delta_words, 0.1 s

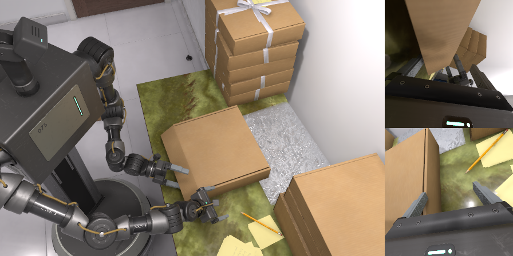R 75 1408 592, 61 67 43, 42 20 -89, 110. L -64 1412 696, 96 19 -23, 21 -97 8, 110. Camera 1491, -2 83 56, 100 2 0

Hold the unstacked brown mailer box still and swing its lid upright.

R left 1 down 14 near 2 tipnear 3 L right 4 up 6 near 1 tipaway 0 open 1
